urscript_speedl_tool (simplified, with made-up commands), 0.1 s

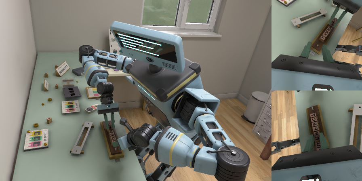R -64 736 910, 23 77 -59, -95 6 -30, 21. L -10 692 748, -48 70 53, 74 0 67, 38. Base. Camera 803, 5 48 87, 100 -10 0

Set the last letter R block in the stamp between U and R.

right: speedl(in_tool([0.003, 0.008, 0.008, -0.02, 0.03, -0.03]), a=5)
right: rq_move(221)
left: speedl(in_tool([0.000, 0.000, 0.000, 0.00, 0.00, 0.00]), a=5)
left: rq_move(167)
set_base([0.000, 0.000, 0.00])
